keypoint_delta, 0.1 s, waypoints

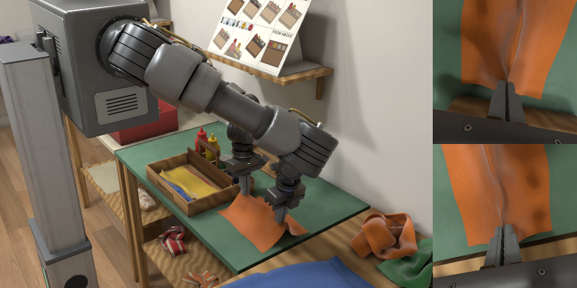R 165 775 1075, -10 98 16, 85 0 53, 2. L 71 774 1229, 4 100 -8, -84 0 -54, 2. Base. Camera 842, -1 44 90, 100 3 0

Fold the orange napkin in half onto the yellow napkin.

R489450501498500495506500501 L490450500504500502496500498 B500500500
